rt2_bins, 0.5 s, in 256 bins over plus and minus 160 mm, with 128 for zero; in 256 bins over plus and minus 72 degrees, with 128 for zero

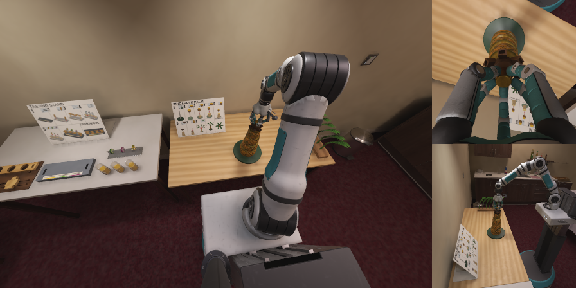R 579 -166 1122, 0 0 -100, 54 84 0, 26, tips 0 -21 148, 20 -6 148, 12 17 148, -13 17 148, -20 -7 148. Base. Camera 13 176 1786, 55 -8 -83, -14 -99 0

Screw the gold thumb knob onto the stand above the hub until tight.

0 128 128 128 128 128 47 242 128 140 122 112 134 118 118 114 118 137 114 118 144 132 119 128 128 128
